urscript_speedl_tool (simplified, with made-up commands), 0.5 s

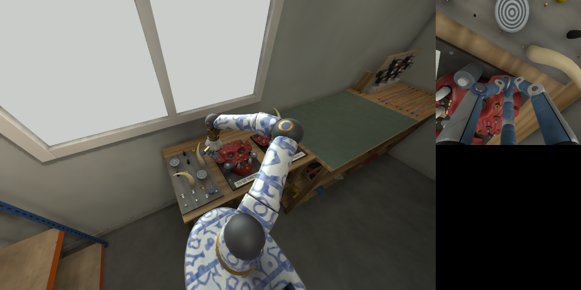R -23 664 545, 0 100 0, -44 0 90, 0, tips 0 -8 147, 7 3 147, -6 3 148. Base. Camera 1612, 0 72 69, 100 0 0

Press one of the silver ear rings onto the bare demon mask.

speedl(in_tool([-0.027, 0.047, 0.005, 0.00, 0.00, 0.00]), a=5)
rq_move(254)
set_thumb([0.000, 0.002, -0.001])
set_index([-0.002, -0.001, -0.001])
set_middle([0.000, 0.000, 0.000])
set_base([0.000, 0.000, 0.000])
